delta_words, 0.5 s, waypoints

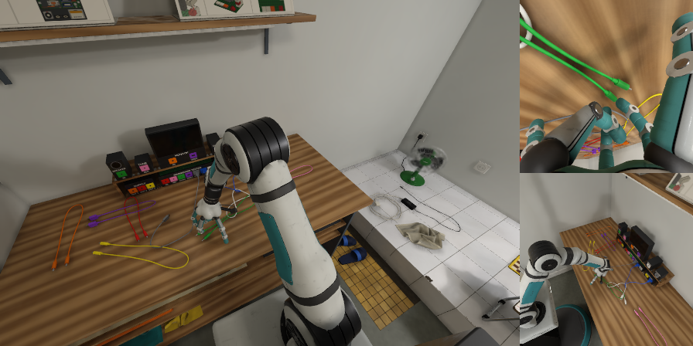R -230 752 475, -28 94 -20, -76 -34 -55, 35, tips 0 28 100, 112 -36 129, 14 19 146, -15 20 146, -112 -36 129. Base. Camera 783, 0 68 73, 100 0 0

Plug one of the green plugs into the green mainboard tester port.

R right 1 down 20 tipaway 0 open 1t500500500i500500501m500500500r500500500l499500500 B500500500
